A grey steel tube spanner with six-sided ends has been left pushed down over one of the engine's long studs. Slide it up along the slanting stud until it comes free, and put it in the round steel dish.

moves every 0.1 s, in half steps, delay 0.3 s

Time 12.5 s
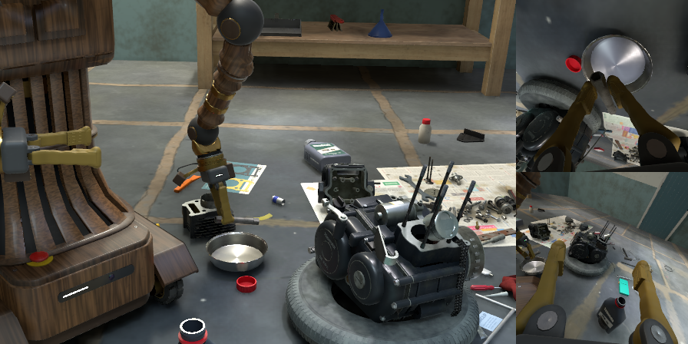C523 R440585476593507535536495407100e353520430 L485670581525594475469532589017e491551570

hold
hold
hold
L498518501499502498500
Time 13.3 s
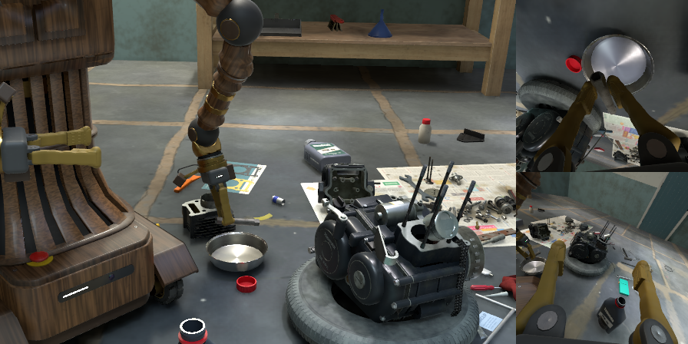C523 R440585477593507535536495407100e353520430 L485672581525593475469532589017e491551570

L496564501
L498550501
L498536501
L501520502
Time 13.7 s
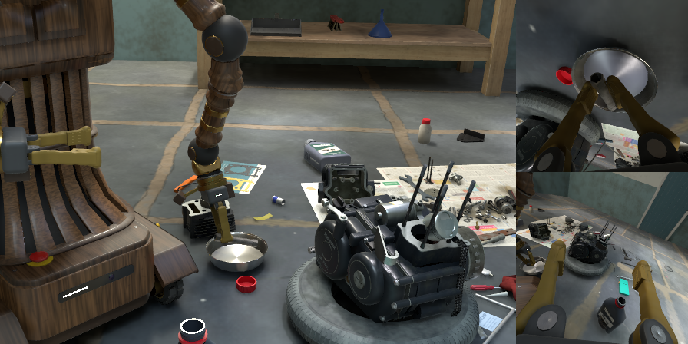C523 R440585477593507535536495407100e353520430 L484684580525594475471532590015e483560573

hold
L500502500
hold
hold
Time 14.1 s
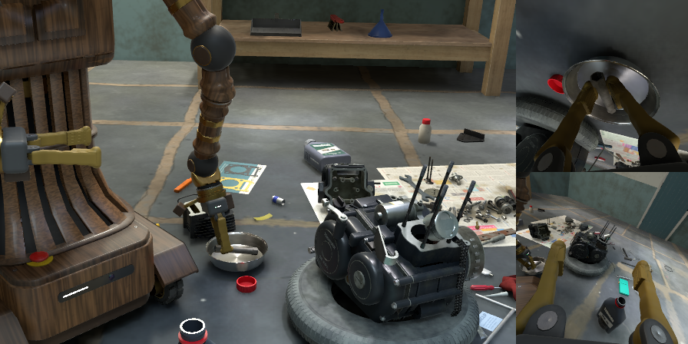C523 R440585476593507535536495407100e353520430 L484690581525593475471532590015e477566576

L497500499498500501519
hold
hold
L500498500
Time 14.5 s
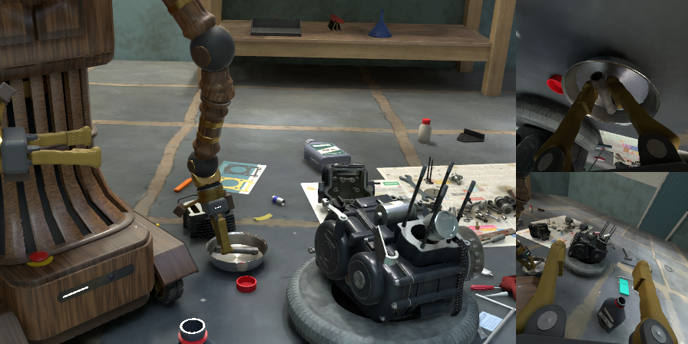C523 R440585476593507535536495407100e353520430 L484690581525593475471532590015e477566576

L500494500
L501478502
L501458502
L499430503
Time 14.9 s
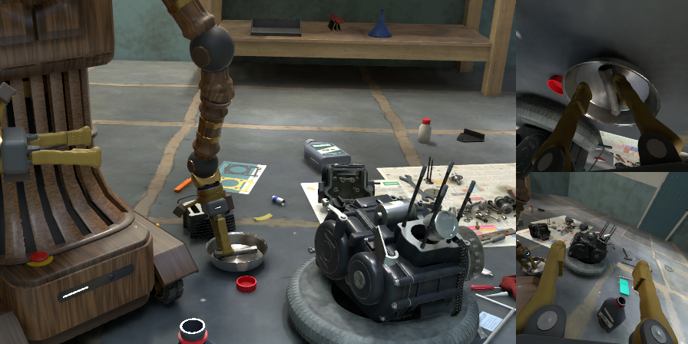C523 R440585477593507535536495407100e353520430 L484690580525593474471532590034e476566576

L496406506500502500540
L492388509500500500540e569420466
L491380511500500500540
L489386512500500500540
